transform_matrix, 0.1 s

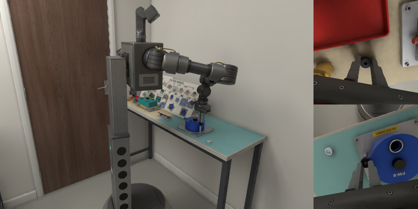R 429 -160 107, -1 0 -100, -23 97 0, 13. L 164 698 17, 0 0 -100, -14 -99 0, 24. Base. Camera -314 -1297 639, 33 89 -30, 94 -34 1
right matrix: -0.972 -0.233 -0.007 0.429 -0.233 0.972 0.000 -0.160 0.007 0.002 -1.000 0.107; gripper: 0.013
left matrix: 0.990 -0.141 0.000 0.164 -0.141 -0.990 0.004 0.698 0.000 -0.004 -1.000 0.017; gripper: 0.024
base: 0.000 0.000 0.000

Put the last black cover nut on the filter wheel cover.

right matrix: -0.972 -0.233 -0.010 0.429 -0.233 0.972 -0.008 -0.160 0.012 -0.005 -1.000 0.107; gripper: 0.029
left matrix: 0.990 -0.141 0.000 0.164 -0.141 -0.990 0.004 0.698 0.000 -0.003 -1.000 0.017; gripper: 0.017
